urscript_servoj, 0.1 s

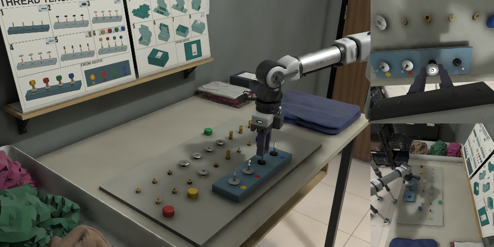R joints 70 100 -98 138 -90 77 -132, 566 -11 85, 1 0 -100, 33 -95 0, 31. Torso joints 648. Base. Camera -42 793 597, 70 -59 -40, -64 -77 0
servoj([1.2231, 1.7380, -1.7035, 2.4065, -1.5636, 1.3518, -2.3022])
rq_move(183)
set_torso([0.648])
set_base([0.000, 0.000, 0.0000])

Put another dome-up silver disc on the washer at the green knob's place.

servoj([1.2122, 1.7172, -1.7557, 2.4019, -1.6165, 1.3323, -2.2919])
rq_move(197)
